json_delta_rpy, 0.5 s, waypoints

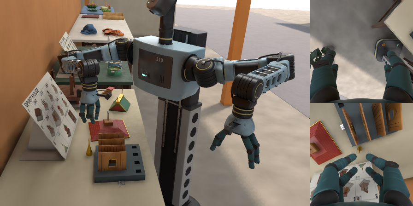R 396 -96 933, -1 -1 -100, 85 52 -2, 20, tips 19 -18 131, 19 18 131, -19 18 131, -19 -18 131. L 304 506 1006, 0 0 -100, 0 -100 0, 112, tips 19 66 131, 19 -66 131, -19 -66 131, -19 66 131. Base. Camera 1068 800 1500, -71 -58 -40, -65 75 6

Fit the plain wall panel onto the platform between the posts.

{"right": {"position": {"x": -8.2, "y": 126.2, "z": -53.1}, "rotation": {"roll": 0.4, "pitch": -0.9, "yaw": 18.5}, "thumb": {"thumb_x": 0.0, "thumb_y": 0.1, "thumb_z": 0.7}, "index": {"index_x": 0.0, "index_y": -0.2, "index_z": 0.2}, "middle": {"middle_x": 0.0, "middle_y": 0.2, "middle_z": 0.1}, "ring": {"ring_x": 0.0, "ring_y": 0.0, "ring_z": 0.5}}, "left": {"position": {"x": -0.2, "y": 0.1, "z": 0.0}, "rotation": {"roll": -0.1, "pitch": -0.1, "yaw": 0.0}}}
